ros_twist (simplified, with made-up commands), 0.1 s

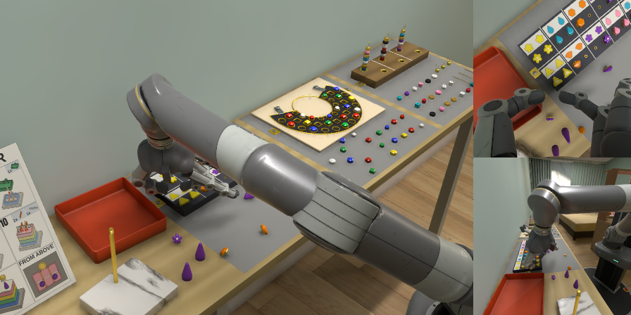R 688 -51 72, 2 -30 -95, -90 -42 11, 23, tips 0 -24 158, 30 122 159, 0 22 160, -30 123 158. Base. Camera 217 899 939, 27 -76 -59, -93 -37 5

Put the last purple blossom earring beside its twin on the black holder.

twist: {linear: {x: -0.080, y: 0.156, z: -0.014}, angular: {x: -0.65, y: -0.17, z: 0.44}}
gripper: {position: 0.022}
thumb: {thumb_x: 0.000, thumb_y: 0.000, thumb_z: 0.000}
index: {index_x: 0.000, index_y: 0.000, index_z: 0.000}
middle: {middle_x: 0.000, middle_y: 0.000, middle_z: 0.000}
ring: {ring_x: 0.000, ring_y: 0.000, ring_z: 0.000}
cmd_vel: {linear: {x: 0.000, y: 0.000}, angular: {z: 0.00}}
